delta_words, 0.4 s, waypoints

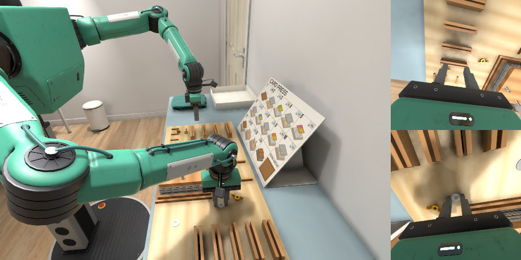R 43 536 440, 0 100 0, -100 0 -5, 22. L -26 437 863, 0 100 0, 5 0 -100, 40. Base. Camera 1360, -4 51 86, 100 7 0

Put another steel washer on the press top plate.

R left 1 up 11 tipaway 0 close 1 L right 0 B500500500
